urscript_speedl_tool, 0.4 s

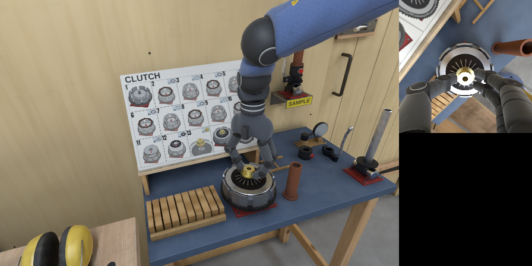R 119 414 510, 1 100 0, 83 -1 -56, 35, tips 0 -29 176, 15 28 178, -15 28 178. Base. Camera 535, -3 50 87, 100 6 0

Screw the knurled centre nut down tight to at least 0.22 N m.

speedl(in_tool([-0.003, 0.000, -0.001, -0.01, 0.01, -1.98]), a=5)
rq_move(195)
set_thumb([0.000, -0.005, 0.003])
set_index([0.000, 0.000, 0.000])
set_middle([0.000, 0.000, 0.000])
set_base([0.000, 0.000, 0.000])
